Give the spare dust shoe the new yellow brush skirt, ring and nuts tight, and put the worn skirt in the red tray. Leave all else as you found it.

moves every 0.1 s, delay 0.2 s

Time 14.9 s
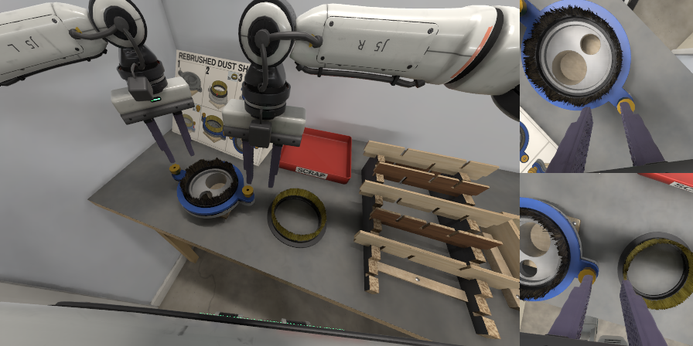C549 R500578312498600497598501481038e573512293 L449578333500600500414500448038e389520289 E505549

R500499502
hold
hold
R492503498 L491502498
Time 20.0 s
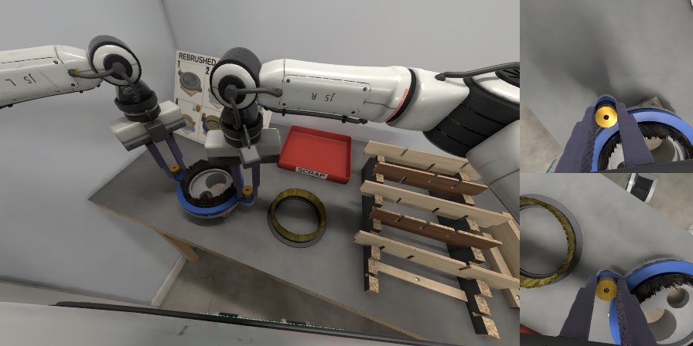C549 R492590312500600500406500466025e566528297 L442590330500600500549500587026e383522283 E505549

R500500500500453500511 L499500501500452500510
R500500500500468500500 L498500501500467500500
R500500500500484500500 L498500500500484501500
R500500500500494500500 L499500500500494501500
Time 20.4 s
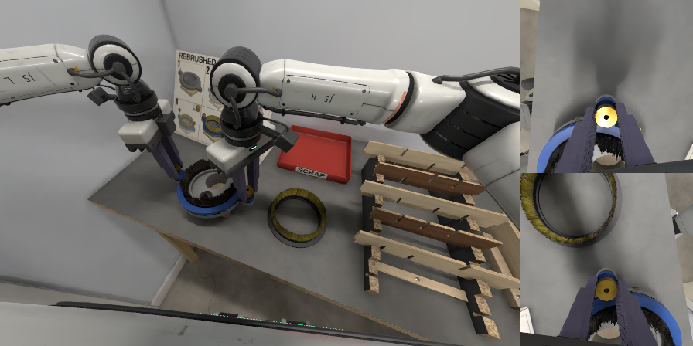C549 R492590312500600500443500418027e566529297 L442590331501600500489500599026e383521283 E505549

hold
hold
R500500500500500500500
hold
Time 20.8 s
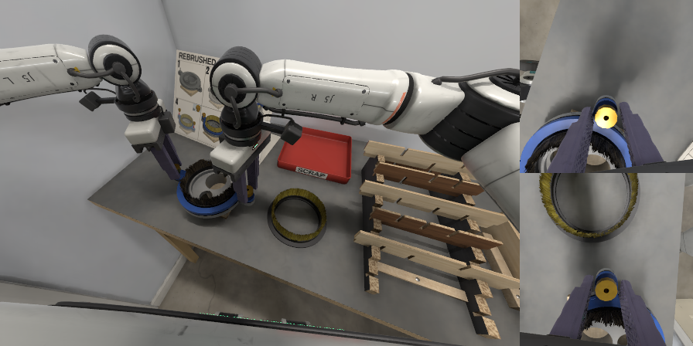C549 R492590312500600500450500413036e566529297 L442590331500600500480500598036e383521283 E505549

hold
R500500500500523500500 L499500500500523500500e501497500
R500500500500547500500 L500500500500546500500
R500500500500554500500 L500500500500554500500
R500500500500554500500e500492499 L500500500500554500500
R500500500500554500500 L500500500500554500500
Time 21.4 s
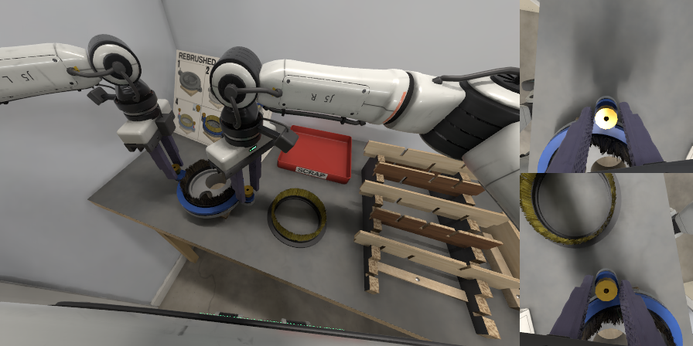C549 R492590312500600500412500452036e566528297 L442590331500600500535500594036e383521283 E505549

R500499500500555500500 L500499500500555500500e500499500
R500499500500555500500 L500500500500555500500
R500500500500554500500 L500500500500554500500
R500501500500554500500 L500501500500554500500
